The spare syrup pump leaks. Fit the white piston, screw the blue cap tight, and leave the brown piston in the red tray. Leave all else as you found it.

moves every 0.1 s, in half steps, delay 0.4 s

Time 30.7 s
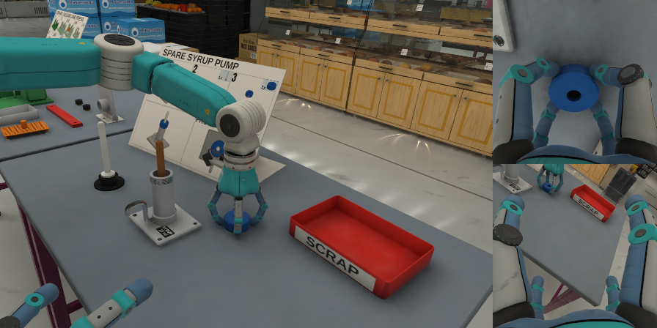C526 R477569295544530585578534447126t500427623i572500623m500572623r428500623e427585192 L503611404500600500497500600052t500532623i533500623m500466623r468500622e441541437

Lt500503500i505500500r494500501
Lt500500501i500500501r494500501
Lt500498500m500496500
Li498500500m500496501
Lt500499500i498500500r496500501
Li498500500m500500501
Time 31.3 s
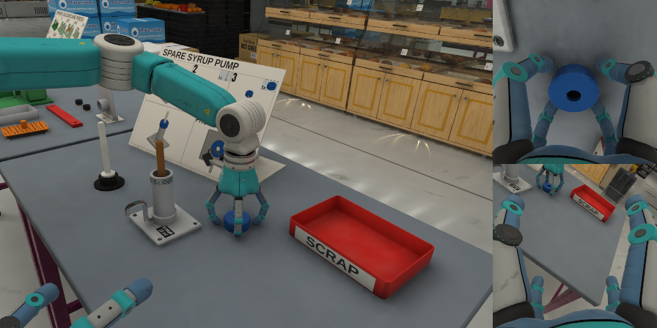C526 R477569295544530585578534447126t500427623i572500623m500572623r428500623e427585192 L503611404500600500497500600065t500539623i540500623m500460623r461500623e441541437

L498500499m500501500
L498492499r497500501
L498480499500500500500m500501500r498500501
L495460502499500497500m500503500r501500500
L488442504495500496500t500496500i496500500m500504500r504500500
L474426506489502491500t500495500i495500500m500505500r511500499
L459418509485504485500t500495500i495500500m500505500r506500500
Re500498500 L445416514478504480500t500496500i496500500m500505500r506500500e413452564
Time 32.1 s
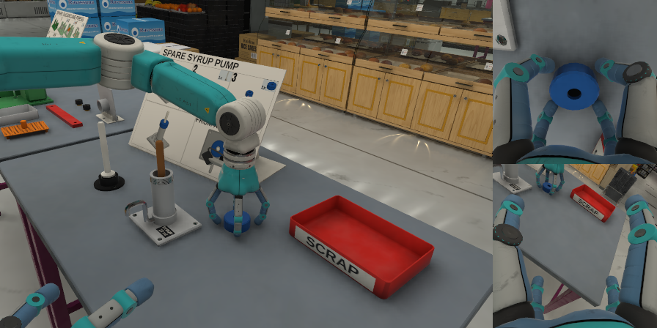C526 R477569295544530585578534447126t500427623i572500623m500572623r428500623e427585192 L503608404500600500497500600064t500538623i538500623m500460623r458500624e440539439

L432418518473504476500t500499500i499500500m500503500r501500500
L426422517472504473500t500494499i491500498m500509498r510500498
L420428515472506473500t500499500i499500500m500503500r502500500
L415436512472506473500r501500500
L412446509474504474500
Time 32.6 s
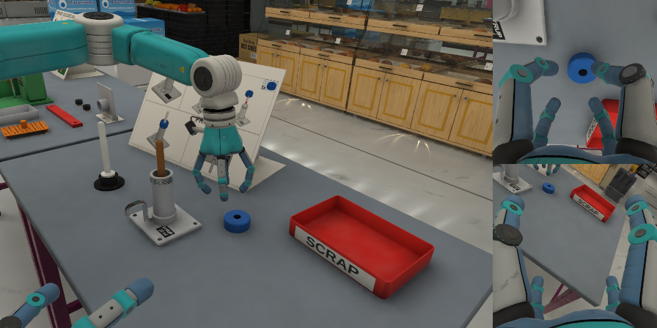C526 R477569295544530585578534447126t500427623i572500623m500572623r428500623e427585191 L493588406514598485500515599052t500532623i532500623m500466623r467500624e421528453

L414458508475504477500
L424468506480504481500
L445478503486504486500
L467486502490502492500
L486492503
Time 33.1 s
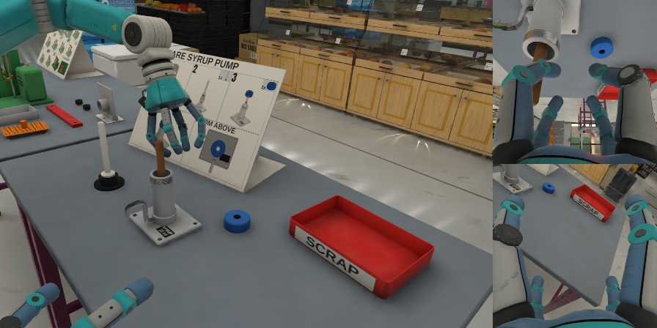C526 R477569295544530585578534447126t500427623i572500623m500572623r428500623e427585191 L471571409536585461511538592047t500530623i530500623m500470623r470500623e384514460

L495496502498500499500
hold
hold
hold
hold
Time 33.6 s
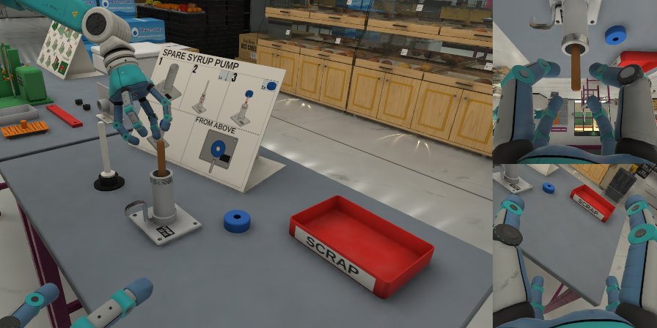C526 R477569295544530585578534447126t500427623i572500623m500572623r428500623e427585191 L461567410542577452517545587047t500530623i531500623m500470623r470500623e372507457

L500498500
hold
hold
L505508493t500497499i496500499m500504499r504500499
L511518485t500490497i486500495m500515495r514500495
L517528479t500495500i495500500m500505500r505500500
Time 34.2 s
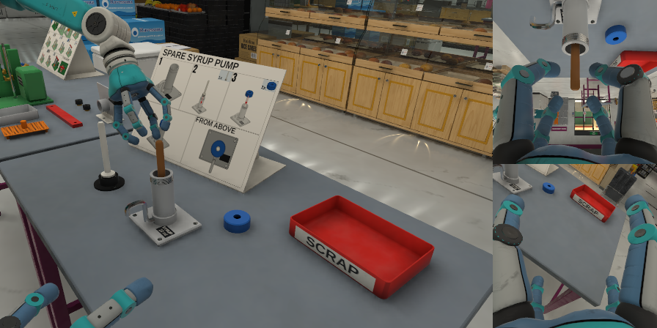C526 R477569295544530585578534447126t500427623i572500623m500572623r428500623e427585191 L461567410543577452517545587047t500530623i531500623m500470623r470500623e372507457

L523534475t500497501i498500501m500501501
L517530479t500493498i489500497m500511497r511500497
L510520487t500500501i500500501m500499501r499500501
L503508493t500502501
L501500498r494500502
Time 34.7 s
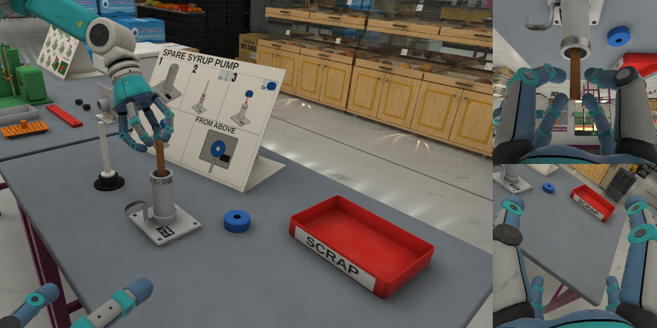C526 R477569295544530585578534447126t500427623i572500623m500572623r428500623e427585191 L465573405542577452517546587033t500524623i524500622m500477622r477500622e379511459

hold
Lt500496500i497500500m500504500r504500500
Lt500495500i495500500
Lt500495500m500505500
Lt500495500i495500500m500505500r504500500
